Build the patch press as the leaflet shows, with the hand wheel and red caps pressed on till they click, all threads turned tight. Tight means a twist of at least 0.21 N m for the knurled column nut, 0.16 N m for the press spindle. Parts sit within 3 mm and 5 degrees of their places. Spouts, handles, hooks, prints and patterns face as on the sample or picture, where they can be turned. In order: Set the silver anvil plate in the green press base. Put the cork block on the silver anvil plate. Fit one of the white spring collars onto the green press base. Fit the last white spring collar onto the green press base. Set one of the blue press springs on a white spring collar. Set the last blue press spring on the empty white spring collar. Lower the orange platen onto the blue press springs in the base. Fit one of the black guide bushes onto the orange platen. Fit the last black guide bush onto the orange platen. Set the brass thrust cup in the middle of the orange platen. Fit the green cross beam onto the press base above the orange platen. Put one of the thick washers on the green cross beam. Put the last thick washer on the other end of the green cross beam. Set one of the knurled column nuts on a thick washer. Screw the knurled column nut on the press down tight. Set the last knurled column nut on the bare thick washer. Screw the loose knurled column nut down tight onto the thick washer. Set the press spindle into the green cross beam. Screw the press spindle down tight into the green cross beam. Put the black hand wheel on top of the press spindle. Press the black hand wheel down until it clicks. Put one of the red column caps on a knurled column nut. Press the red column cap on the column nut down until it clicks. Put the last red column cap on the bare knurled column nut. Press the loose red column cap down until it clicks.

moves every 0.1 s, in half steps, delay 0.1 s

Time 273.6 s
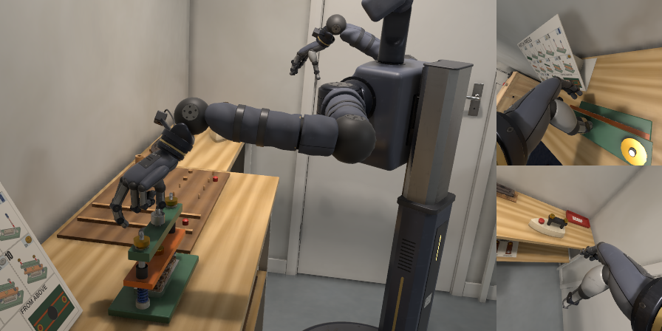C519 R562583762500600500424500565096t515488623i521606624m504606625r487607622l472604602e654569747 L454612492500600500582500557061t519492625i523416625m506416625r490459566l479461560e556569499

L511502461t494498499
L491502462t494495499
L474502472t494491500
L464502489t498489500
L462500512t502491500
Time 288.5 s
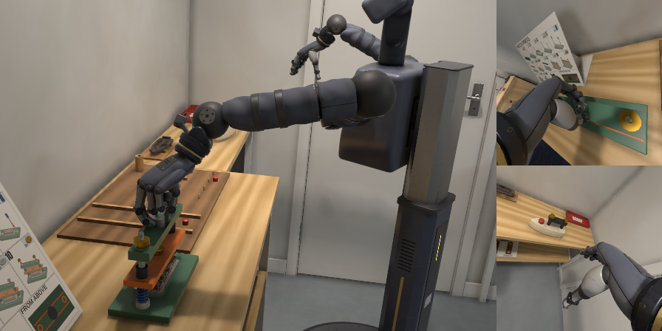C519 R562583762500600500424500565096t515488623i521606624m504606625r487607622l472604602e654570747 L460613493500600499586500551020t515472624i524438625m506437625r490459563l479460557e561548502

L500500500500562500500t501479493r500500497l500500498
L500500500500562500500t499478492i498511496m500510495r500500497l500500498
L500500500500552500500t496475491i498514495m500511495l500499498
L499500501500544500500t494473489i498516494m500511494r500499497l500499498
L499500501500542500500t492473489m500511495l500499498
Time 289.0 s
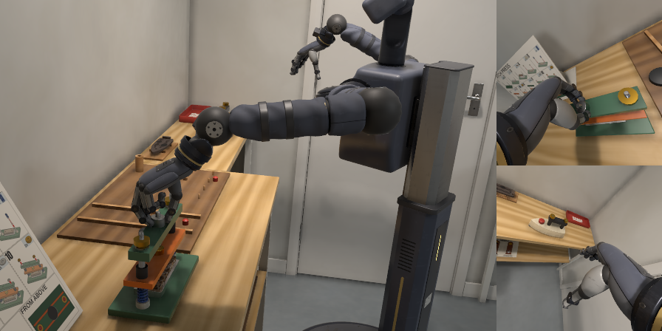C519 R562583762500600500424500565096t515488623i521606624m504606625r487607622l472604602e653570747 L461613492500600500600500507019t522471624i523436625m506439625r490459559l479460553e564558500

L500500500500542500500l500499498
L500498500500542500500t490474490r499499499
L499498499500542500500
L499500499500540500500t488474490r499499499
L497500497500540500500
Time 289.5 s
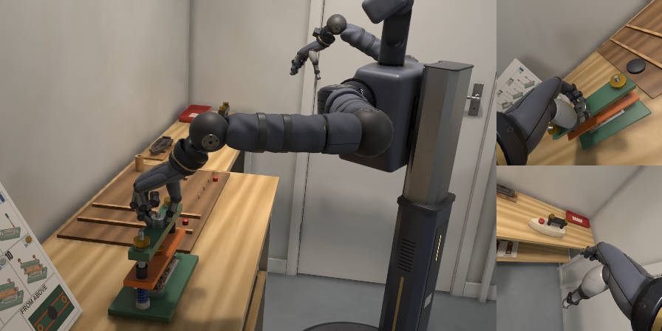C519 R562583762500600500424500565096t515488623i521606624m504606625r487607622l472604602e654570747 L460613492500600500596500471018t525470624i523436625m506439624r490458556l478458551e559568499

L497498497500542500500t484473489i498515495m500509496r500499499
L499498499500532500500
Lt480474489
hold
hold
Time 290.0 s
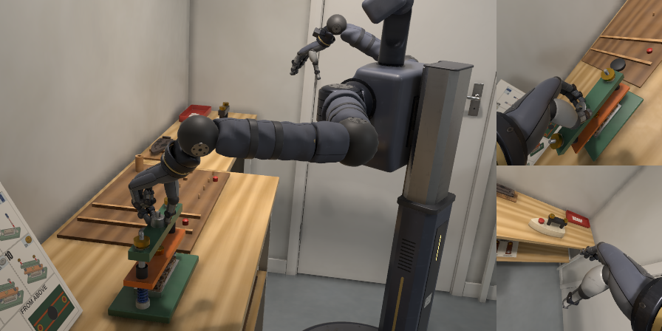C519 R562583762500600500424500565096t515488623i521606624m504606625r487607622l472604602e654570747 L460613493500600501586501449016t526470624i523438625m505440624r490457556l478458551e555571499

L500500497500500500500
Li499513496
hold
hold
Li498510496m501511495
Lt492486495i499505498m501506497
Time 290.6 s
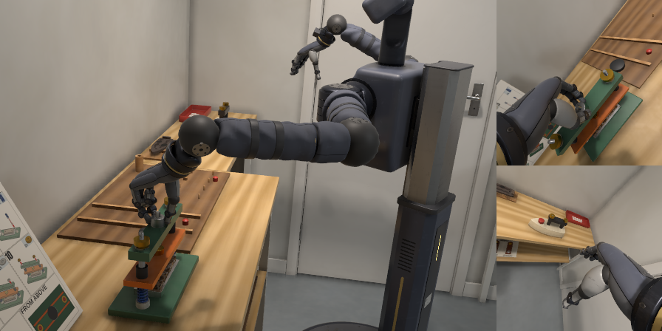C519 R562583762500600500424500565096t515488623i521606624m504606625r487607622l472604602e654570747 L460613493500600501586501449016t525470624i524439625m506439624r490457556l478458551e555571499

Lt499499500i500501500m500501500
Lt500501500i500499500m499499500
L498500496t499503500i500498500m499497500
Lt498503500i500496500m500496500
Lt496507500i500492500m500492500r500501502l500501501
Lt492509500i499490500m501491500r500502504l501502503
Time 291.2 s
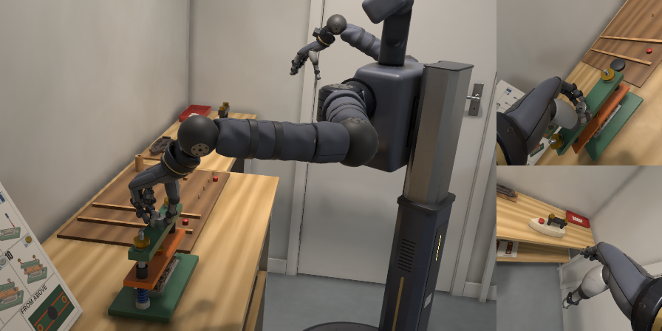C519 R562583762500600500424500565096t515488623i521606624m504606625r487607622l472604602e653570747 L460613493499600501586501449026t525475624i525434625m505434625r490457556l478459551e555571499

Lt491507500m501492500r500501503l501502505
Lt493503500r500501506
hold
Lr500500504l500500502
Lr500500502l500500502
